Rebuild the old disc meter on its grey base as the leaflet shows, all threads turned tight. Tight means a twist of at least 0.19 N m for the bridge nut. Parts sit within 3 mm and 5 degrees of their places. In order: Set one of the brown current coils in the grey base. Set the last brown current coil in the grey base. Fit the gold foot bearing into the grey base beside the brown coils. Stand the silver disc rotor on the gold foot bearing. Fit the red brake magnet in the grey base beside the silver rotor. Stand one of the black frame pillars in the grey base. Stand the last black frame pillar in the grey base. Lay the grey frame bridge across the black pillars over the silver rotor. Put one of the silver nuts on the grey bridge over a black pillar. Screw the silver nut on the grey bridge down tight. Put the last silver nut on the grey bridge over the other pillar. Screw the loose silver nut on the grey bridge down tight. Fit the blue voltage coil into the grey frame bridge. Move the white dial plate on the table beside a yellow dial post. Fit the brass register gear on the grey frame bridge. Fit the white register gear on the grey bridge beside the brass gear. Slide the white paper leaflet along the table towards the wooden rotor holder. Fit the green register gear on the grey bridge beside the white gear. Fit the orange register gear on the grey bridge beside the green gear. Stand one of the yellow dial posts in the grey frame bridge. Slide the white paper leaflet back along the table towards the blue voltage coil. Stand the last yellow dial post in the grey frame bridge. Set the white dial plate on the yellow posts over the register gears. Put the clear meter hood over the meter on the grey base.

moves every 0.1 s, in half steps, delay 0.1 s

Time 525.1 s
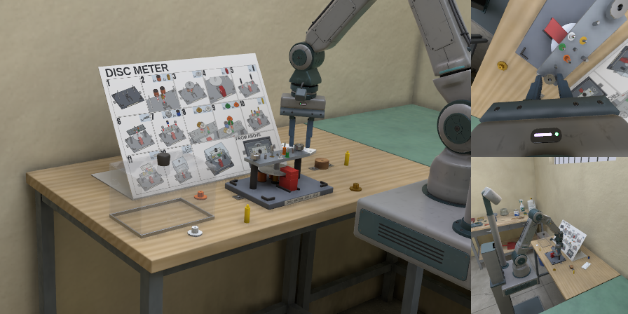C518 R547635682500600501400500508024e598514646

hold
hold
R500500500500508500492
R500500500500522500500
R500500500500546500500
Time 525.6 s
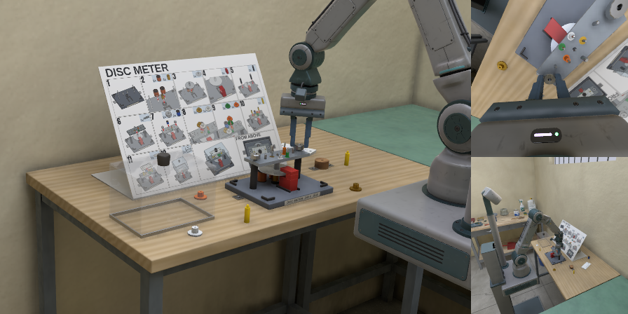C518 R547635682500600501401500512024e597514646

R500500500500578500500
R502500499500602500500
R503500500500610500500
R503500500500612500500
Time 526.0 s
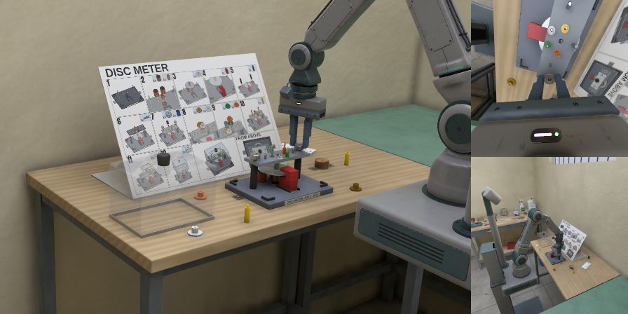C518 R547635682501600501423500564024e594514642

R503500500500612500500
R503500500500612500500
R503500500500612500500
R502500499500614500500
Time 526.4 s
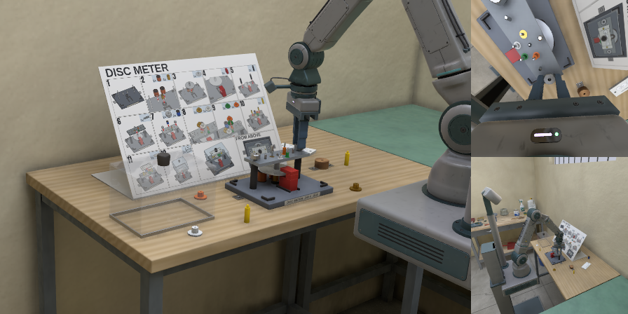C518 R547635682500600500492500600024e591514639

R502500499499614498500e475504474
R502500499499612498500
R502500499500612500500
R502500499500612500500
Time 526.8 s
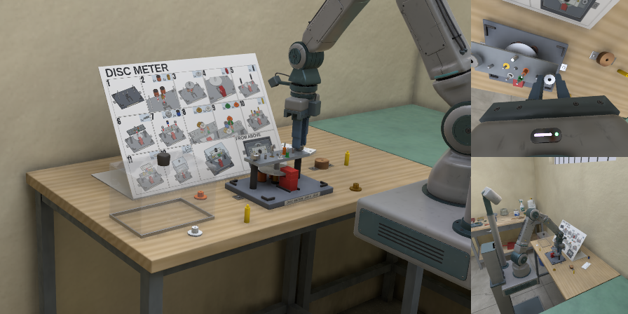C518 R547635682501600499566500575024e587515634

R502500499500612500500
R502498499500612500500
R502498499500612500500
R502498499500614500500
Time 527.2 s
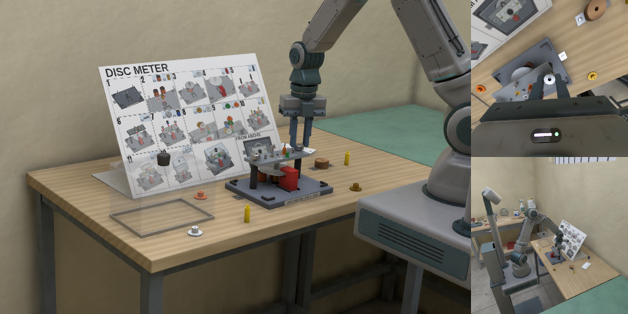C518 R547635682500600500600500505024e583516629

R502498499500614500500e473512468
R502498499500612500500
R502498499500612500500
R500498500501612502500
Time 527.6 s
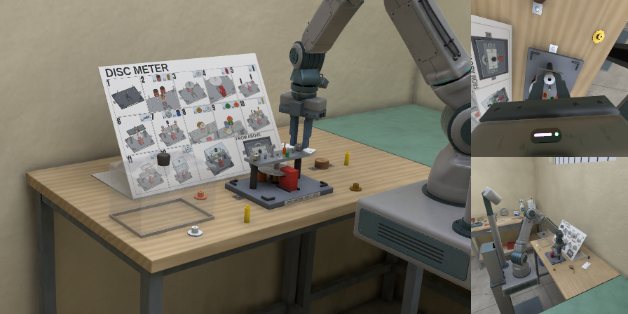C518 R547635682500600499573500432024e577519623

R500498500501612502500
R500498500501612502500
R500498500501612502500e465524461
R500498500501612502500
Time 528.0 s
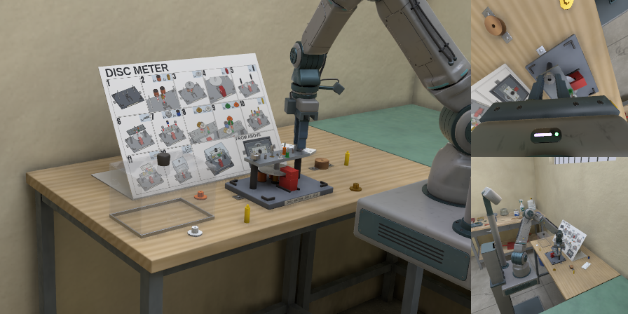C518 R547635682499600500502500400024e571523617

R501498502502612499500
R500498503502612499500
R500498503503612500500
R500498503503604500500
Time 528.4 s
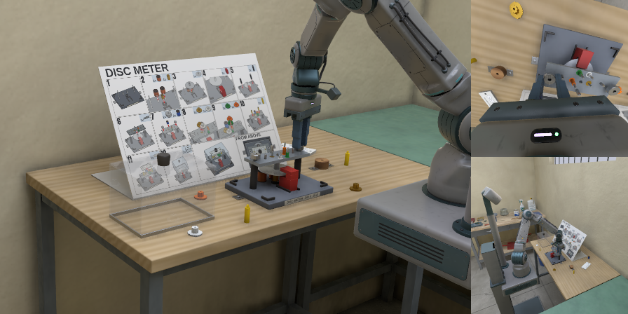C518 R547635682500600500430500429024e563529610

R500496503503588500500
R500496503500562500500
R500496503500530500500
hold
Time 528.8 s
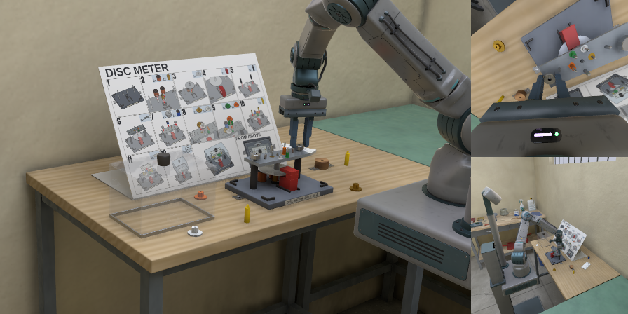C518 R547635682500600500403500476024e560534606

R500496503503500500500
hold
hold
R500496503500500500510
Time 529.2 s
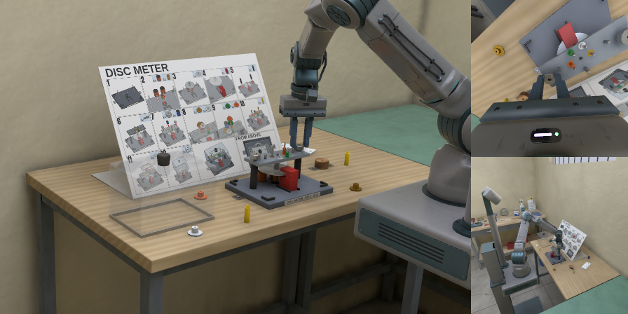C518 R547635682500600501402500478024e560534606

R500496503500500500506
R501498502
hold
R503500500500492500500
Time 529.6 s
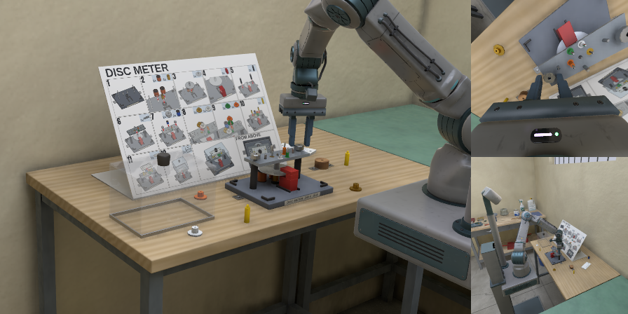C518 R547635682500600501402500478030e560534606

R501498502500478500500
R501498502499456498500
R500498500499426498500e518480516
R500498500500404500500
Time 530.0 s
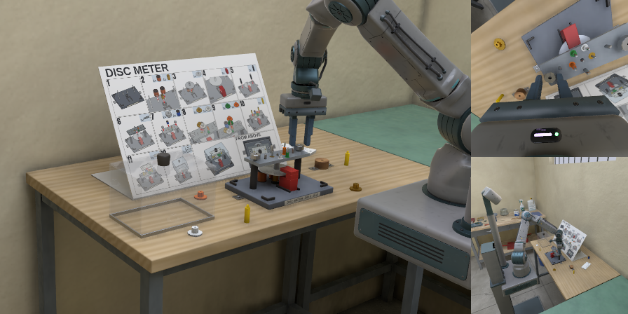C518 R547635682500600500410500457030e562531608

R500498500500396500500
R500500500500396500500
R500502500500396500500
R500504500500394500500
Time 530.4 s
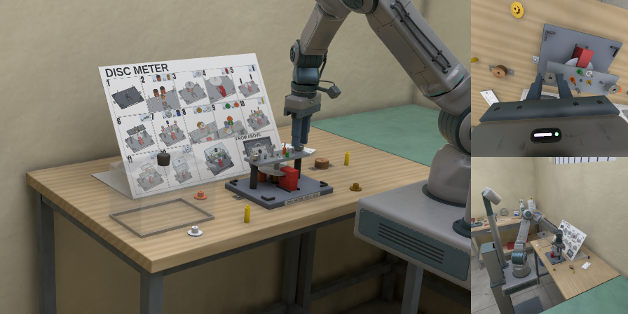C518 R547635682500600500461500408030e569524615

R500504500500394500500
R500504500500396500500
R502502499500396500500
R502502499500396500500e522486526
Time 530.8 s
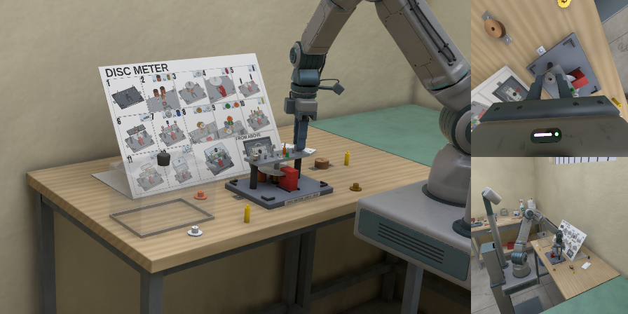C518 R547635682499600500535500406030e575520621

R500504500500394500500
R499504498500394500500
R500502500500396500500
R500500500500404500500
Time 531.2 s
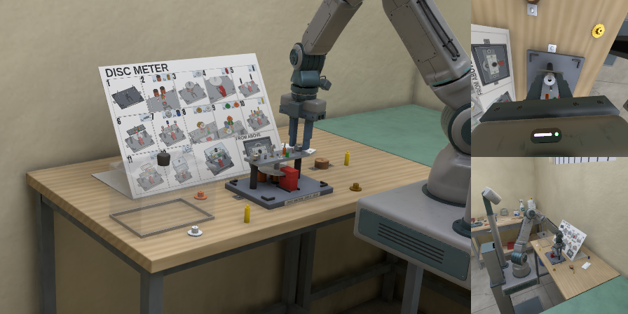C518 R547636682499600500589501455030e580517627

R500500500499418498500
R500500500500442500500
R500500500500472500500
hold
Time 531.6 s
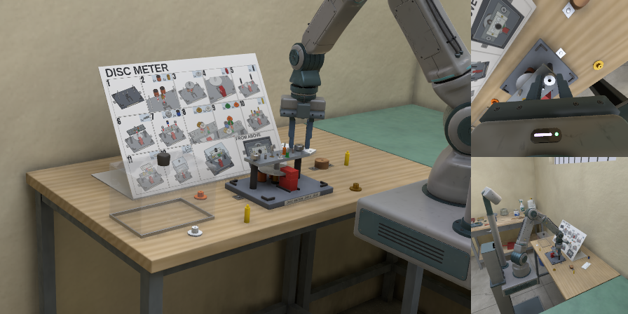C518 R547636682499600499600501505030e583516630

hold
R500500500500500500470
hold
hold
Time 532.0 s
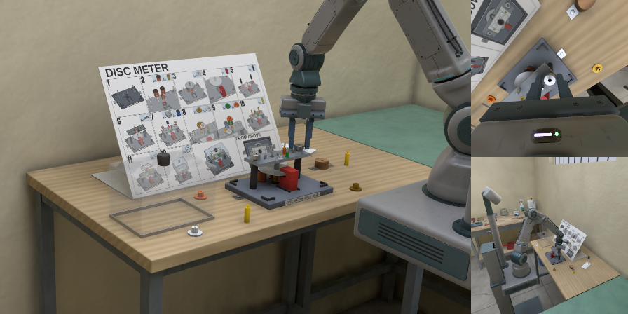C518 R547636682500600499600500506024e583516630

hold
R500500500500512500500
R500500500500538500500
R500500500500558500500
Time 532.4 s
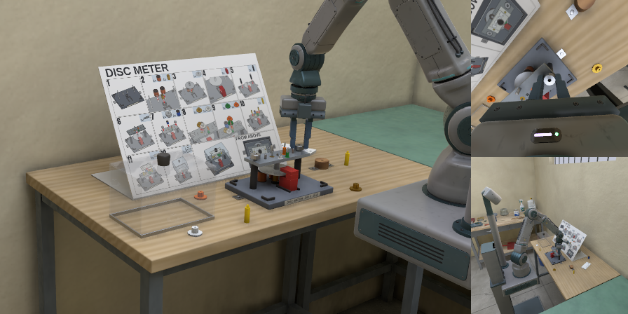C518 R547636682500600499600500500023e582517630

R500500500500566500500
R500500500500568500500
R500500500500568500500e481510477
R500500500500566500500
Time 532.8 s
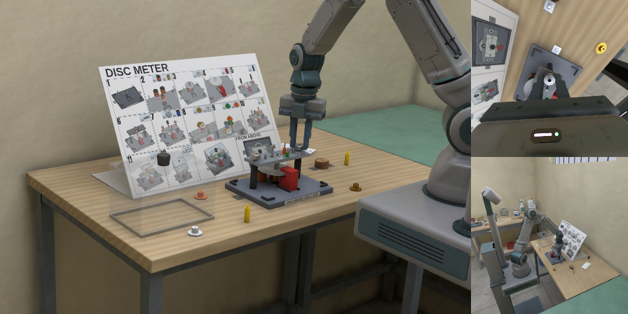C518 R547636682500600499589500455023e579518626

R500500500500566500500
R500500500500562500500
R500500500500550500500
R500500500500538500500
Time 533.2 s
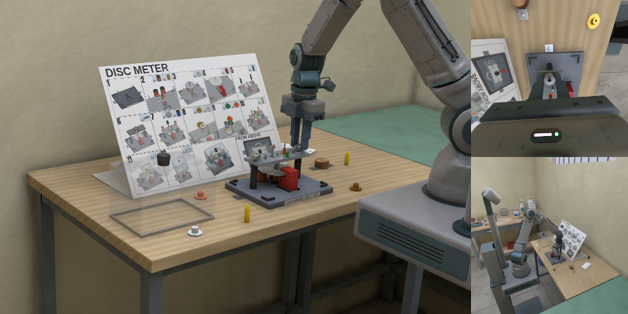C518 R547636682499600500561500420023e576520623

R498500501500534500500
R498500501500528500500
R500500503501516502500
hold
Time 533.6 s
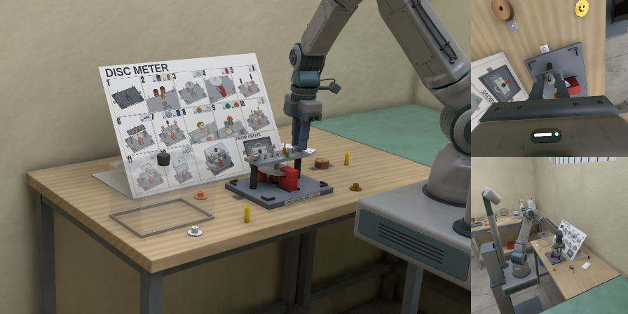C518 R547636682500600499543500410024e574521621

hold
R501500502502502499510
R501500502502502499508
R500498500
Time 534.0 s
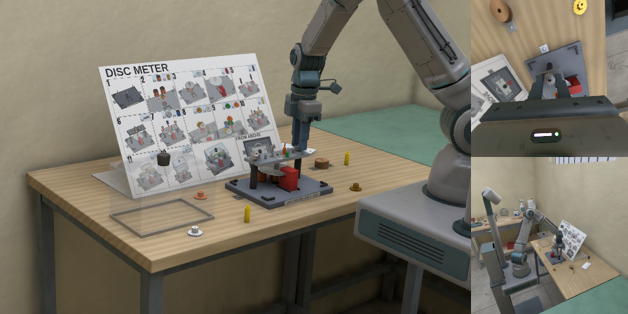C518 R547636682500600500542500409033e574521621

R500486500
R500472500
R498452504500500503500
R495436512497502505500
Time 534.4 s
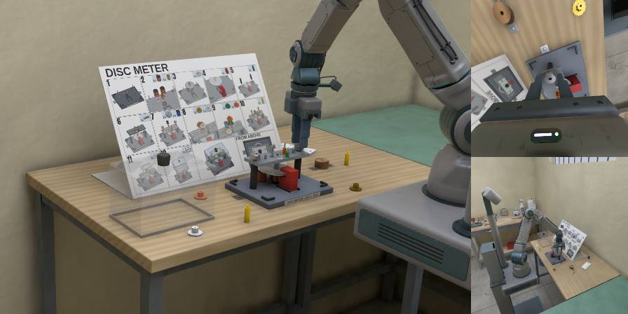C518 R547632682500600500541500409031e577518620

R492434530495504509500
R487442550493506516500
R481458574491508523500
R478472592489510527500
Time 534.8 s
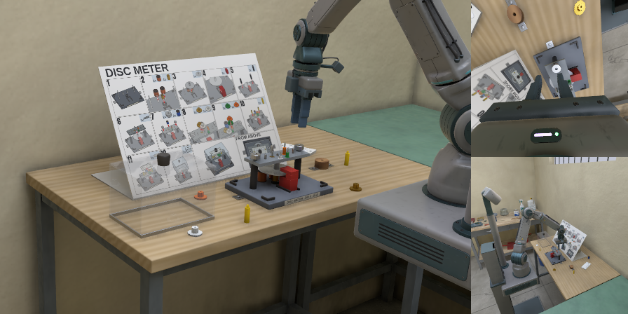C518 R545620690490599497538501408031e582516626

R478488602487512532500e484528584
R479494606488512533500
R482500606488512533500
R484504609491512533509
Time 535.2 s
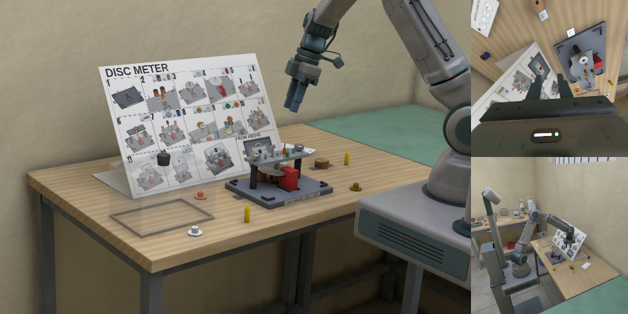C518 R540617710469594490531500405031e580522644

R487508610491512533500
R489508608491512533500
R485510607493512535500
R478514604493512535500
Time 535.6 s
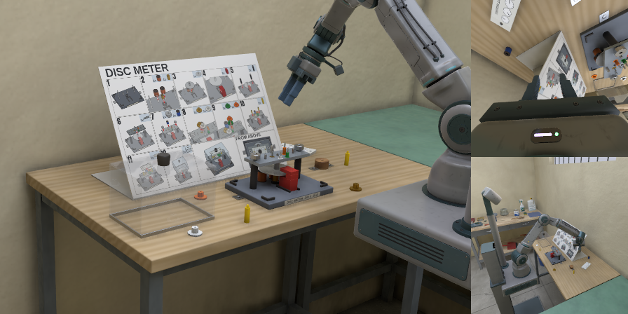C518 R538618733447584487523499403040e582533664

R461520600494512534500
R446524592494514534500e506582579
R439522580497512528500
R441516567498508520500
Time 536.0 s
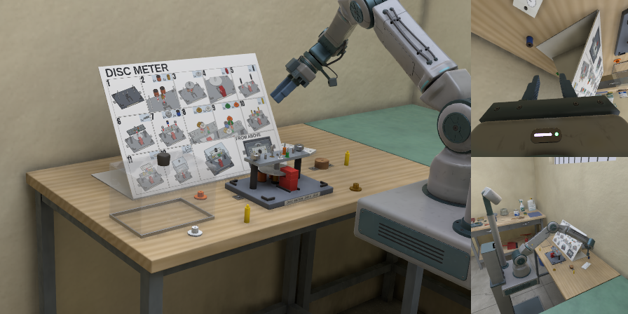C518 R529622753428569489514499401040e584549681

R457508552499504511500
R473504536
R487502519
R494500505
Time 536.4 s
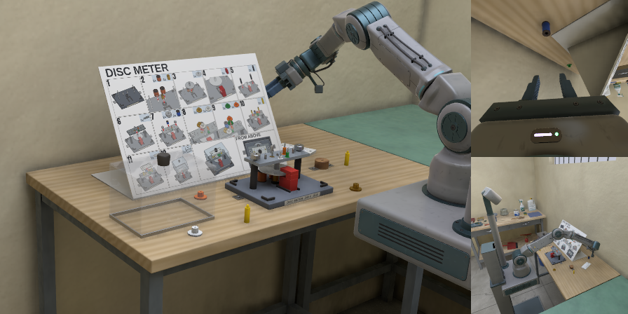C518 R522623763424564490512499401040e585559687

hold
hold
R496512498500500497500
R495526497504500492500
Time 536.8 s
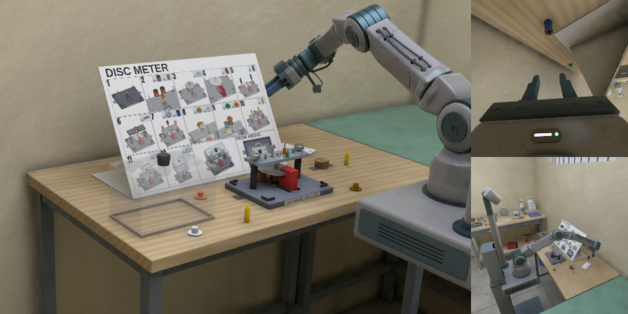C518 R521624763424564490512500401040e585559687

R493534498504498483500
R492536499504498473500
R490538501503498466500
R486540499505498462500
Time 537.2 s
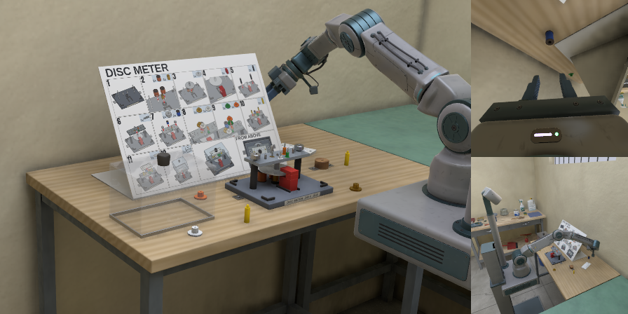C518 R520631763436576491513500401040e580563686

R491542495506496461500
R496544493506496461500
R501544494506498461500
R501542494506498464500
